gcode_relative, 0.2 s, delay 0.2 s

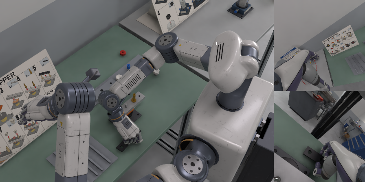R 383 -49 3, 0 0 -100, -99 12 0, 16, tips 17 25 107, 17 67 108, 6 43 65, -10 41 57, -21 40 52. L 432 341 548, 0 0 -100, -100 0 0, 96, tips 15 12 123, 21 -106 124, 4 -106 125, -13 -107 122, -28 -104 102. Base. Camera -26 794 1435, 27 -58 -76, -87 -49 6

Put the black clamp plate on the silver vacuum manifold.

T1 G91 G1 X0.2 Y-0.6 Z22.6 A-0.2 B0.0 C-0.3 S1.1
T1 M100 (middle) 0.0 0.9 -1.0
